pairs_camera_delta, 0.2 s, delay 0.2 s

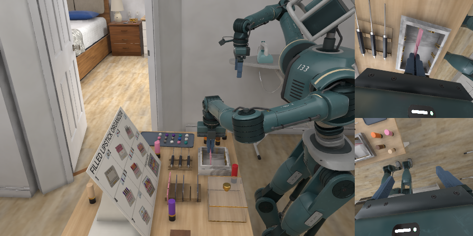R 289 -223 1416, 1 90 44, 9 -44 89, 110. L 136 129 1229, 2 88 48, 100 1 -6, 2. Base. Camera 736, -1 -90 -44

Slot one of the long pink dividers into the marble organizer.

R: position x=+0 y=+0 z=+0 | L: position x=+0 y=+9 z=+6 rotation rx=-2.0 ry=+0.0 rz=+0.2 grip=-2 | base forward=+0 left=+0 turn_left=+0.0
